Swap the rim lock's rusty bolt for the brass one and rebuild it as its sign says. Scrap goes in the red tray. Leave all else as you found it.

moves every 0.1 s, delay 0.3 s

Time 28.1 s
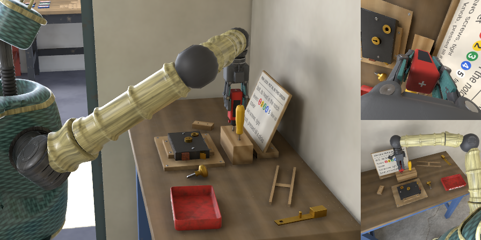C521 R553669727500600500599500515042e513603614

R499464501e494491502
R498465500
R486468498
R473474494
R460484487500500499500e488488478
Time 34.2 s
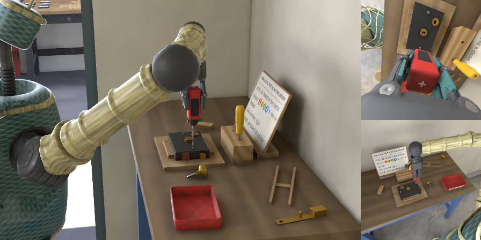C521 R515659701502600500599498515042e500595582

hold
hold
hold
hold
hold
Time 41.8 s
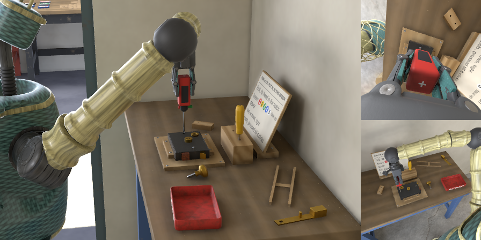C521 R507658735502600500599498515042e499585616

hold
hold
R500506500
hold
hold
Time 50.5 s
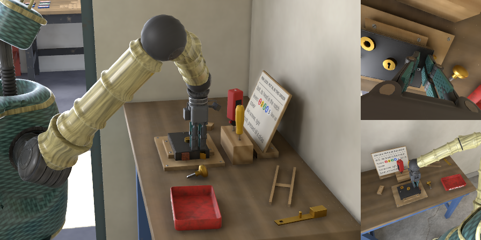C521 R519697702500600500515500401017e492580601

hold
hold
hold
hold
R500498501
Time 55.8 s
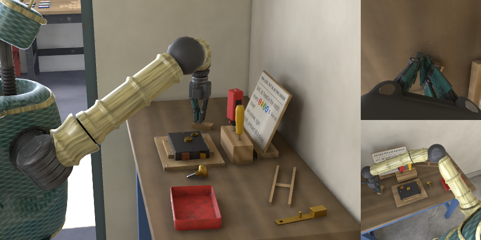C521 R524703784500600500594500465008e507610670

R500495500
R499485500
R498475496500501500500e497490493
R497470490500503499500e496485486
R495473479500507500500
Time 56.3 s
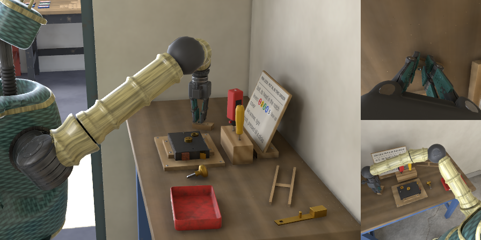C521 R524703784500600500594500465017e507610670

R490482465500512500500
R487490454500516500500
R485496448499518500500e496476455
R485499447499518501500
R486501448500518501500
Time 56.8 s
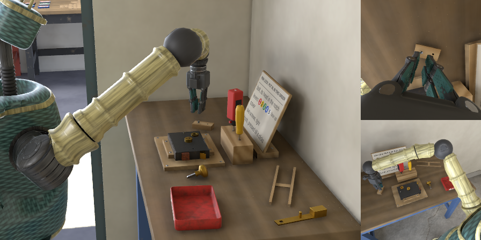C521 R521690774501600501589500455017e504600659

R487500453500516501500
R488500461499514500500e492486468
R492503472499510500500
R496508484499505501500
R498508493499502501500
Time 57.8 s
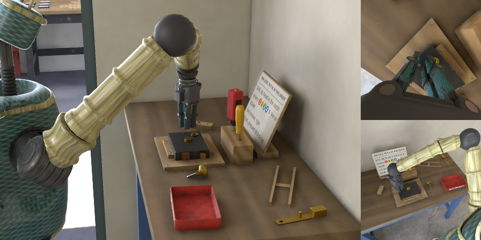C521 R510691738500600500563500422017e499585629

hold
R499507501500501500500
R499514501
R499514501
R499509500
R499504500
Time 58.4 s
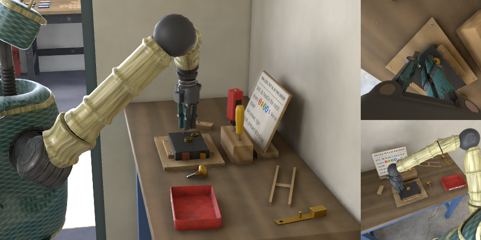C521 R510693739500600500562500422017e499585630

R500502500
hold
R500500500500500500483
hold
hold
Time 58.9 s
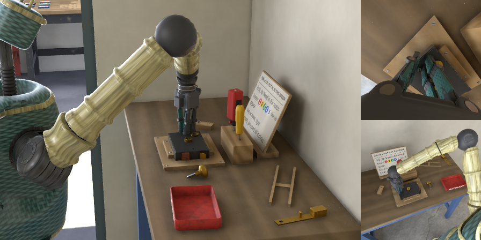C521 R510697739500600500562500422017e500586631

hold
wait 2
R500498500
R500495500
R499490500
R500486502e499498496
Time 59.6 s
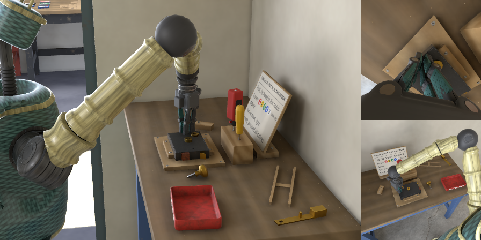C521 R510697739500600500562500422008e500586631

R505484510500496500500e502502502
R511484521500492500500e504506512
R519490536500487500500e509514527
R524497547500483500500e513522538
R528501553500481499500e513526545
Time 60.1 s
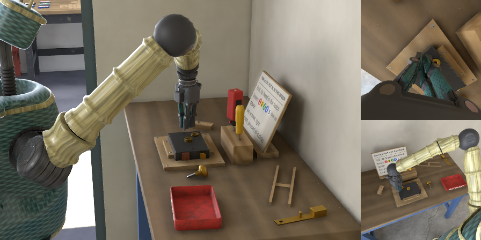C521 R511691740500600500564500423008e499586631

R528501554500481499500e511528546
R527502552501481499500e508529546
R525506548501482499500e506530543
R518517535501487499500
R510526519501493499500
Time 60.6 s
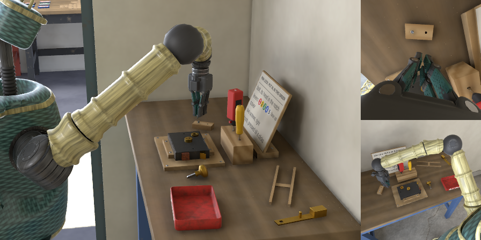C521 R524688765499600499584500446008e505598651

R504523507
R501516502
R500508500
hold
hold
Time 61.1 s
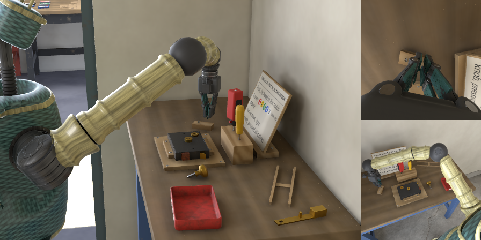C521 R533697780500600500593500464008e508610667

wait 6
R500501501
R500502502
R500503502
R500503501
R500504501
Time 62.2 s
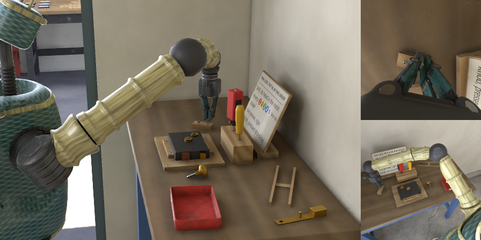C521 R533700780500600500593500464008e508610667

R500504500
R500504500
R500500500
hold
hold
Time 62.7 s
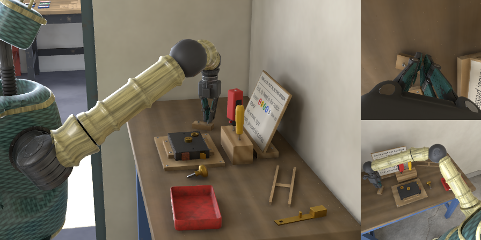C521 R533702781500600500593500464008e509611668

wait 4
R499499499500499501500
hold
R500499498
hold
R499501499
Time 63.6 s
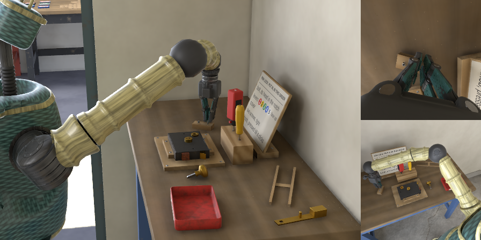C521 R533701781500600500594500465008e509611668

R499504500
R500505500
R500504500
hold
hold
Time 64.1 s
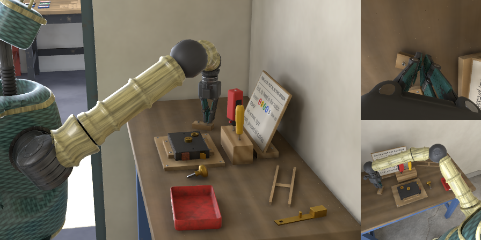C521 R533702780499600500594500465008e509611667

R500499500500500500510
R500500500500500500509
hold
hold
R499499500
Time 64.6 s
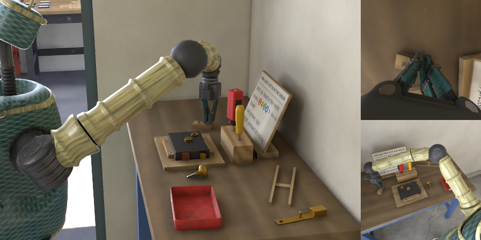C521 R533703780499600500594501465013e509612667

R499491500
R499479499
R498470494500503500500e496487490
R496466487500507500500e495482483
R491471474500513500500e493474473
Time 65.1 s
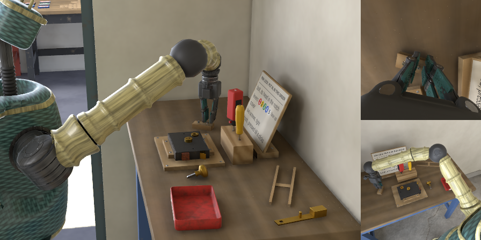C521 R533701780499600500594501465017e509611667

R485480460500519500528e492469462
R483489450500524500500e491469455
R482496446500526501500e490470453
R481500445499527501500e487472454
R480500445499527500500e484473455
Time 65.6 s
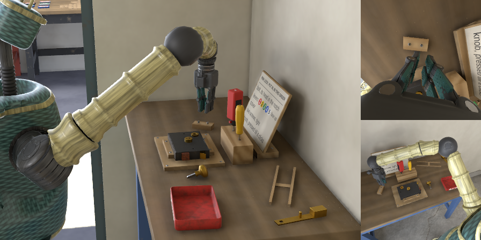C521 R528686766500600501583500444023e505599655

R480500445499527500500e482475456
R481500445499527501500
R483501449499525501500
R485501456499522501500
R489503469499516501500e488490477
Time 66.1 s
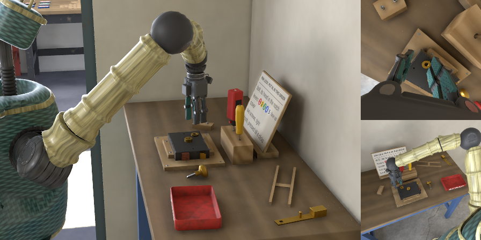C521 R517686736501600501544500410045e497583629

R494508483499508500500
R498508493499503500500
hold
R499500500
R500500500500500500500
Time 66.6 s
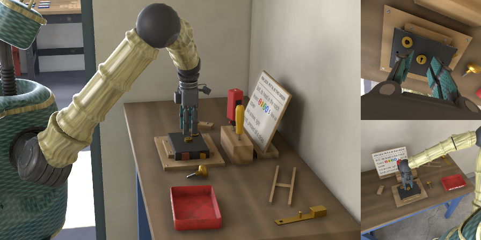C521 R511688719500600500516500401045e488575614

hold
hold
R500508500
R500516500500501500500
R500518500
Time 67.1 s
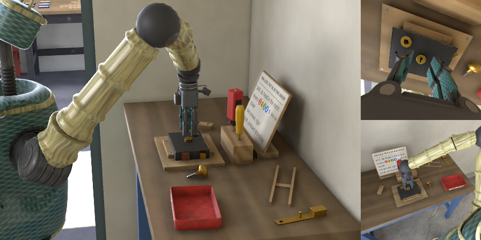C521 R511689719500600500516500401045e488575614

R500514500e506505504
R500510500
R500507500
hold
hold
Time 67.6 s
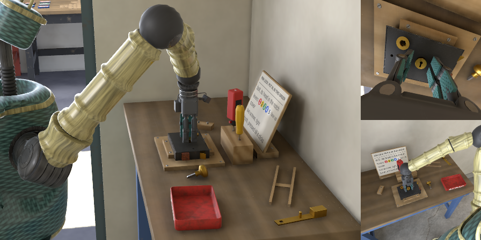C521 R511696719500600500515500401045e490577617

R500500500500500500460
R500500500500500500460
R500500501500500500460
R500501501500500500473
hold
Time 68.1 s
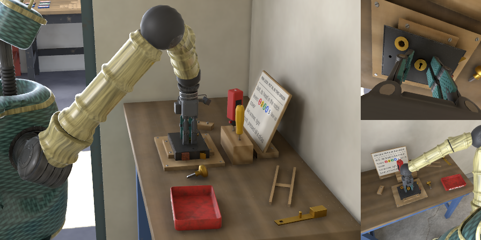C521 R511697718500600500515500401037e491577618

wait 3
R500496501
R500491501
R499482505
R497476511
R492483527e497497518
R489492543e500500536
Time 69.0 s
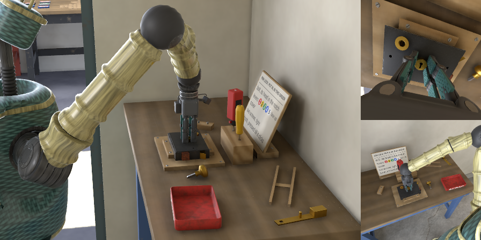C521 R511696719500600500515500401025e490577617

R487498551e499502546
R486498553e497503547
R485498552e496505547
R486498553
R486499553501499500500
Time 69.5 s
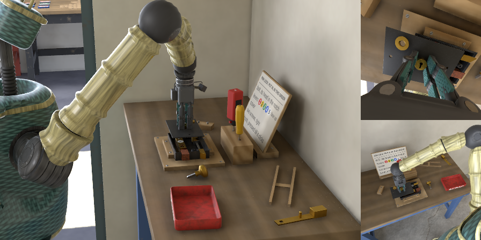C521 R507689736500600499515499401025e489576631

R486499552e495510545
R487501550e496513542
R489506544
R493515528
R497522511
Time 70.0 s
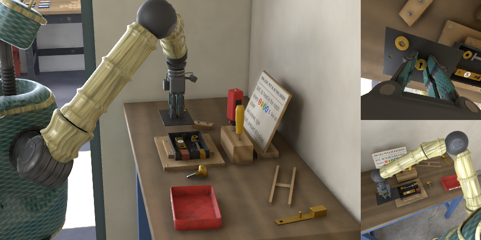C521 R500689765500600499516499401025e486580657

R500520502
R500514499e506507503
R499506499e504504500
R500500499e501501500
hold
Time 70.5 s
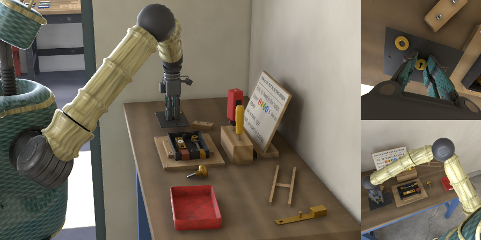C521 R497698778500600500516500401025e485586672

hold
hold
R500505500
R500511500
R499513500
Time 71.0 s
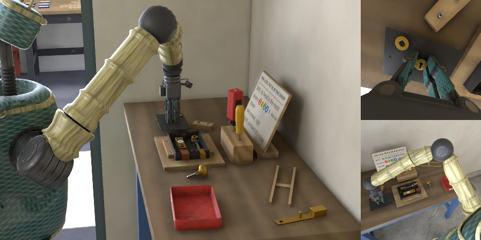C521 R496700778500600500516500401025e486587672

R499511500
R500507499
R500503500
R500500500
R499500500500500500511
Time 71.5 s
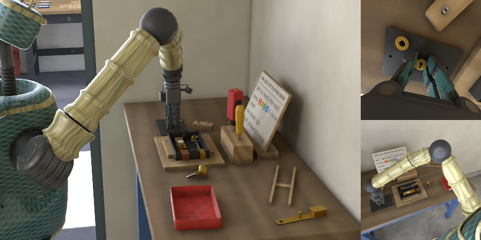C521 R496707778500600500516500401025e486589674

hold
hold
hold
hold
R500500500
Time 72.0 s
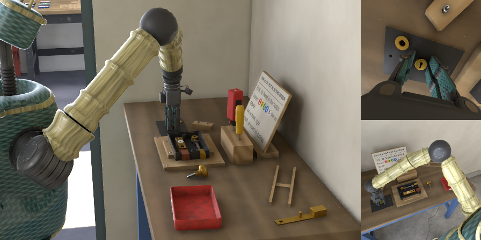C521 R496708778500600500516500401036e486589675

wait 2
R500488500
R500476498500499500500e499492489
R500468493500494500500e502490481
R502468486500489500500e504490475
R504473476500483500500e509492467
R504481468500477500500e515496461
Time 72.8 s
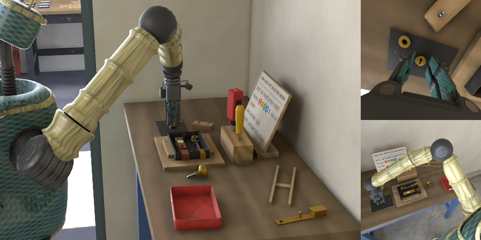C521 R496701777500600500518500402037e486587672

R505490465500474500500
R506496465499473500495
R505499466499473500500
R504500466499474500500e519509462
R504500465500474500500
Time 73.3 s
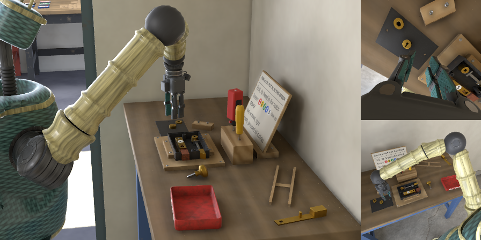C521 R499690762500600501554501416036e492584654

R505500465500474501500
R505499466499474500500
R505500466499474500500e514513463
R504500466499474500500e515515462
R505500465499474500500e512515462
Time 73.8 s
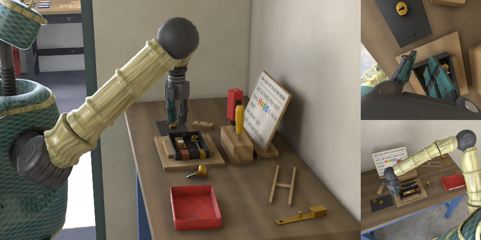C521 R501690743500600501588501453032e501588632

R505500466500474500500e510515462
R504501468500476500500e508515464
R503504477499483500500e506512476
R502506487499490500500
R500505496499495500500
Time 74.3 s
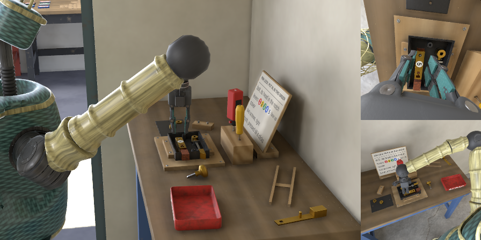C521 R504690724500600501600500501032e508596611

hold
hold
hold
hold
R499506500
R499512500500501500500
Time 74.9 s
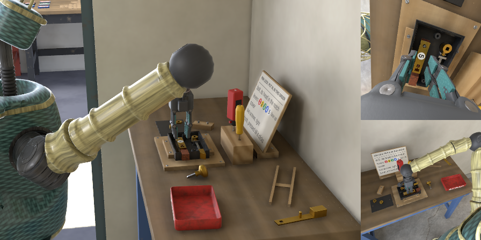C521 R504692718500600500599500515032e510599604

R499514500
R499512499
R499509499
R500505500
R500502501
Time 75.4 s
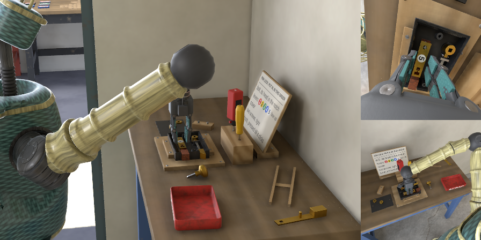C521 R504697718500600500599500514032e510600605

hold
R499500500500500500491
hold
R500500500
hold
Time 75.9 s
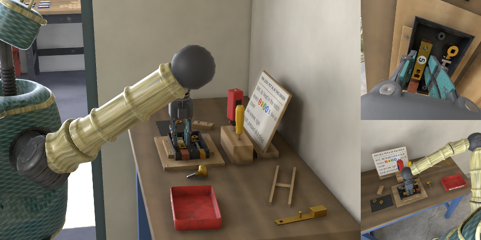C521 R504699718500600500599500514031e511601605

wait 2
R500490500e499499496
R501480499500501500500e497496492
R507477491500506500500e494494484
R514481480500513500500e492496475
R523489470500519500500e492500467
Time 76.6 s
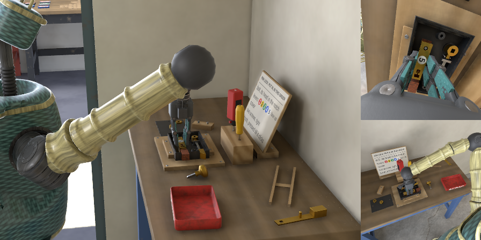C521 R504698718500600500599500514024e511601605

R528496463500523500500e493503462
R530499461500525500500e492505462
R530499461500526500500e491505463
R530500461499526500500e491507465
R530500461499526499500e491507467
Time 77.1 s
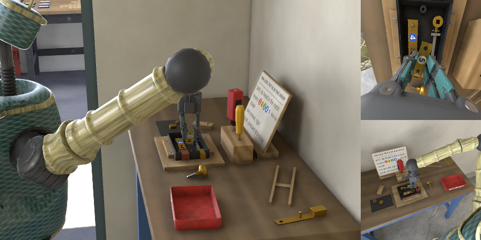C521 R514690706500600500599500487024e507600590

R531500461499526499500e490508468
R531499463500526500500e491508472
R534499469500526500500e493506479
R537499476499526499500e496503490
R541500486499526500500e501499502
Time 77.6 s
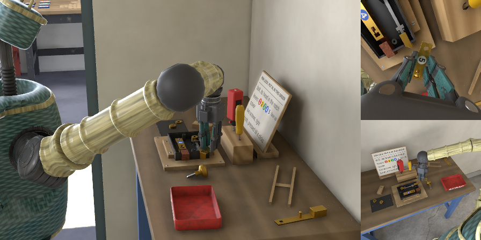C521 R530690684500600501581500441024e502604570

R545499495499526500500e505496513
R548499504499525499500e508493524
R550500509499525499500e511494531
R552499512500526499500e513495534
R552500513500526499500e514497536
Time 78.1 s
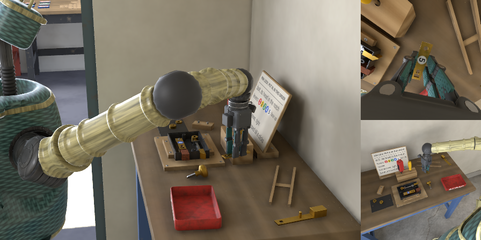C521 R551690672499600501543501410024e501606566

R552501513500525499500e514499538
R549504512500524499500e514503537
R538514510500519499500e514507530
R525523507500513499500e512510520
R513522504
